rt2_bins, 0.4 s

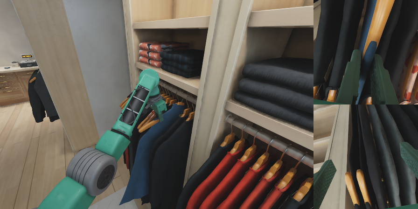R 409 -250 1301, 38 0 -93, 0 100 0, 104. L 584 562 1374, 25 0 -97, 1 100 0, 15. Base. Head 57 29. Camera 249 76 1792, 47 74 -48, 84 -54 0

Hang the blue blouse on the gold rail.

0 128 128 128 128 128 128 0 140 128 132 128 127 128 255 128 128 128 128 128
